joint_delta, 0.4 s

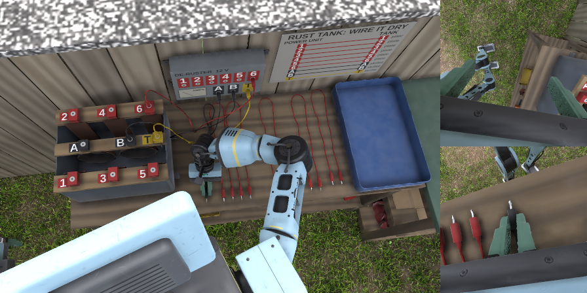R joints 100 47 -107 96 -70 75 65, 376 -231 778, -50 22 -84, 41 91 -1, 11. L joints 144 71 -95 127 -68 102 -53, 356 317 1101, 0 -1 -100, 93 -36 0, 110. Torso joints 431. Base. Camera 123 -150 2075, 28 -15 -95, -45 -89 1

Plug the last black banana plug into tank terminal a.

R542552531568526514484489 L499500500501500500500500 B500500500
